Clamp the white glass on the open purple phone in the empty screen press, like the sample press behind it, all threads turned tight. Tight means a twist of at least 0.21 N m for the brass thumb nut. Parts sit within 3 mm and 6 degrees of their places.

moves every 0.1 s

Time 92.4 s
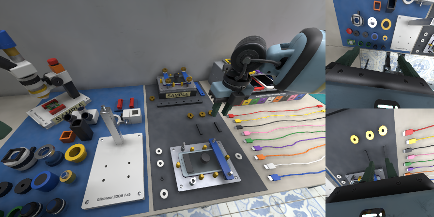C545 R555584327500600500599500515031e616527283 L426540276500600500600500504110e366517242

R507500555
R507500554
R507502553
R506507550
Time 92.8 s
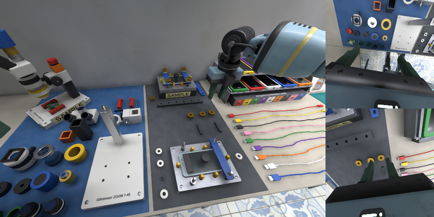C545 R558584353500600500599500515034e604529291 L426539276500600500600500504110e366517242

R504515538
R503521524
R502519513
R500513505
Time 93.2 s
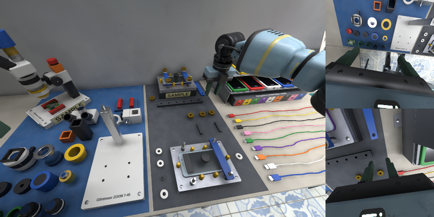C545 R560590365500600500599500515034e593534296 L426539276500600500600500504110e366517242

R500507500
hold
hold
hold
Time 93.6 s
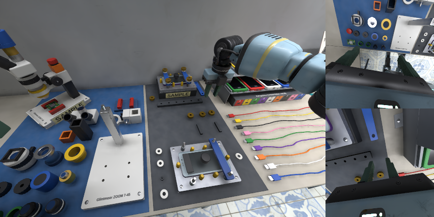C545 R560593365500600501599500515034e594535296 L426539276500600500600500504110e366517242

B504501500
B516502500
B532504500
B544506500
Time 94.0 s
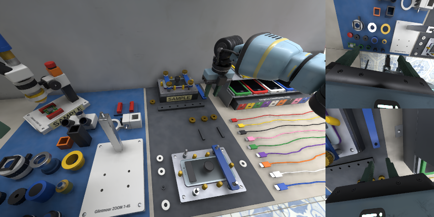C544 R560592366500600501599500515034e594535297 L426539276500600501600500504110e366518243

B548506500
B544505500
B532504500
B515502500
